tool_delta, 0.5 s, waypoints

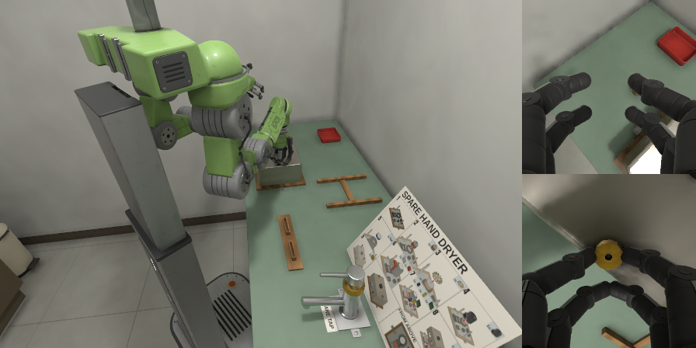R 40 680 1039, 0 100 0, 65 0 76, 19, tips 19 -17 146, 18 17 146, -18 6 143, -18 -4 143. L -61 488 1402, 44 71 55, 79 0 -62, 34, tips 19 25 146, 18 -25 146, -18 -25 146, -18 25 147. Base. Camera 807, -5 58 82, 100 8 0

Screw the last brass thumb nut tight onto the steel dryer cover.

R512484499500500637486t500523489i500465481m500474484r500525483 L500500500500500500501i500500500m500500500r500501500 B500500500
